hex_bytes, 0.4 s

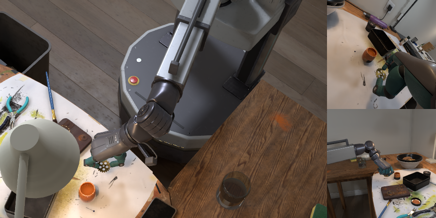R 11 1332 645, -3 100 -1, -98 -3 -18, 9, tips 18 27 104, 18 69 105, 7 32 72, -8 28 66, -17 31 57. Camera 1367, 11 84 53, 99 -13 0

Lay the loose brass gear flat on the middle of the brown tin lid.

7588AF7C180B7FC86EFFF8008008008008008008008097ED80280E7F0800800800
